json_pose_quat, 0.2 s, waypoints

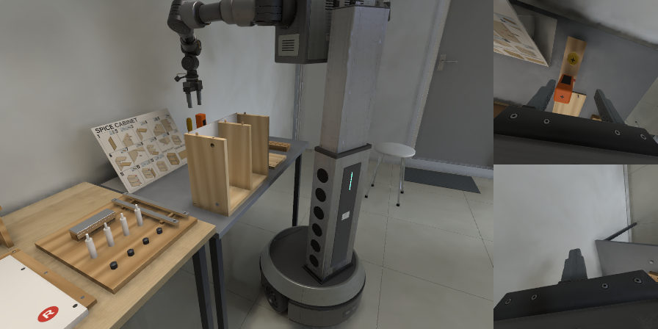R 615 -347 1234, 75 34 -57, -51 -24 -82, 0. L 588 364 1011, 0 0 -100, 55 -84 0, 74. Base. Camera -789 856 1279, 79 -46 -40, -52 -86 -3
{"right": {"position": [0.615, -0.347, 1.234], "rotation": [0.391, -0.746, 0.477, -0.252], "gripper": 0.000}, "left": {"position": [0.588, 0.364, 1.011], "rotation": [0.002, 0.958, 0.287, 0.001], "gripper": 0.074}, "base": [0.000, 0.000, 0.000]}

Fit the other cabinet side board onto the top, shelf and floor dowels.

{"right": {"position": [0.621, -0.348, 1.230], "rotation": [0.391, -0.746, 0.477, -0.251]}, "left": {"position": [0.608, 0.308, 1.011], "rotation": [-0.001, 0.959, 0.283, -0.002], "gripper": 0.100}, "base": [0.000, 0.000, -0.001]}
